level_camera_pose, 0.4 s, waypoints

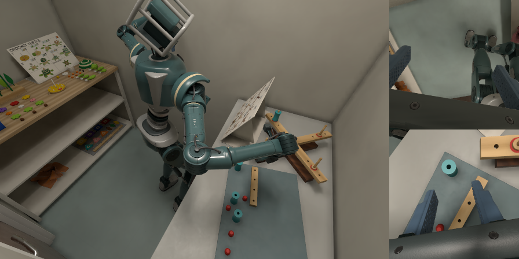R 261 669 501, -20 87 44, 90 -1 43, 47. L -177 514 1283, 0 100 1, 60 1 -80, 110. Base. Camera 865, 0 71 70, 100 0 0
R565667375480587544590499543047 L456628571500600501560501420110 B500500500

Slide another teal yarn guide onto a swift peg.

R547684345471584545584499555047 L456629571
